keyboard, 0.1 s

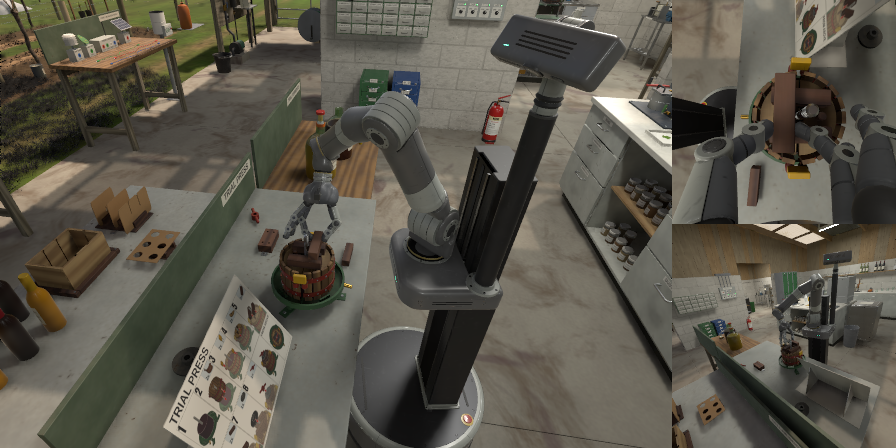R -49 779 957, -8 88 -47, -99 0 17, 24, tips 0 -25 175, 30 95 176, 0 22 177, -30 95 176. Base. Camera 1790, 1 61 79, 100 -1 0

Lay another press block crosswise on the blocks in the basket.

> f6 w1 x15
